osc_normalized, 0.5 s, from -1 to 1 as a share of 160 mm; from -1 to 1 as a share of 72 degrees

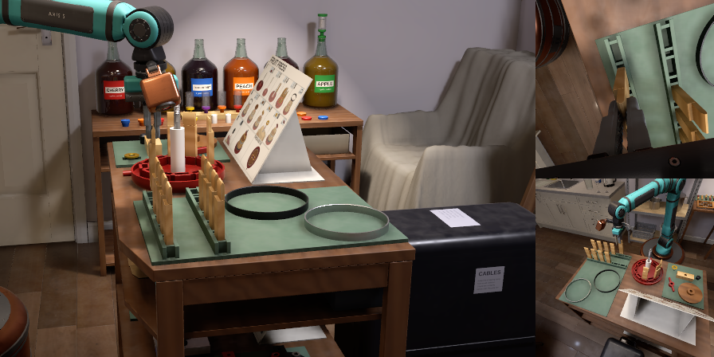R 559 -409 189, 1 0 -100, 98 -19 0, 7. Camera 155 -1996 594, 37 88 -30, 92 -39 1

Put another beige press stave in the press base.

[0.195, 0.730, 0.058, -0.001, -0.040, -0.306, 1.00]
